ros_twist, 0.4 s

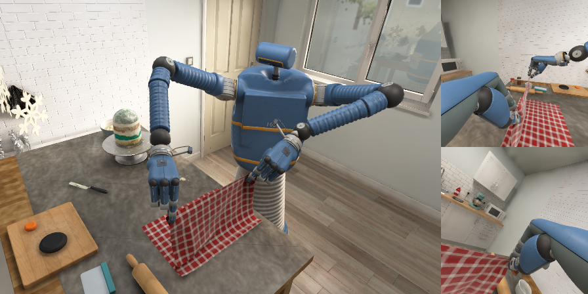R 933 -431 248, 50 12 -86, 83 22 51, 0, tips 26 62 199, 30 86 201, 11 72 101, -19 69 90. L 656 -133 234, 9 -60 -80, -95 19 -26, 0, tips 27 -61 199, 32 -85 201, 11 -72 101, -19 -69 90. Camera 1649 -243 960, -86 -3 -50, -6 100 5

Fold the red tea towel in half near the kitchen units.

right_twist: {linear: {x: -0.107, y: -0.108, z: -0.147}, angular: {x: 0.00, y: 0.00, z: 0.00}}
right_gripper: {position: 0.000}
right_thumb: {thumb_x: 0.000, thumb_y: 0.000, thumb_z: 0.000}
right_index: {index_x: 0.000, index_y: 0.000, index_z: 0.000}
right_middle: {middle_x: 0.000, middle_y: 0.000, middle_z: 0.000}
right_ring: {ring_x: 0.000, ring_y: 0.000, ring_z: 0.000}
left_twist: {linear: {x: -0.101, y: -0.103, z: -0.139}, angular: {x: 0.00, y: 0.00, z: 0.00}}
left_gripper: {position: 0.000}
left_thumb: {thumb_x: 0.000, thumb_y: 0.000, thumb_z: 0.000}
left_index: {index_x: 0.000, index_y: 0.000, index_z: 0.000}
left_middle: {middle_x: 0.000, middle_y: 0.000, middle_z: 0.000}
left_ring: {ring_x: 0.000, ring_y: 0.000, ring_z: 0.000}
